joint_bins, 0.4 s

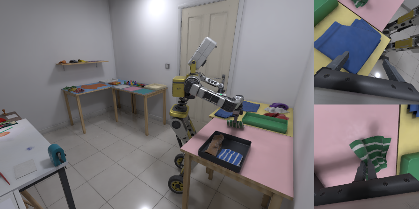R joints 72 25 -89 95 -107 81 -90, 434 -52 829, 3 6 -100, 33 94 7, 8. L joints 11 83 -32 109 110 -62 -79, 335 310 850, 1 -55 -84, -100 -2 0, 100. Torso joints 402. Base. Camera 133 -1393 1429, -27 90 -34, 96 28 -2

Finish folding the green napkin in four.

139 113 133 116 138 141 131 14 128 128 128 128 128 128 128 232 128 128 128 128
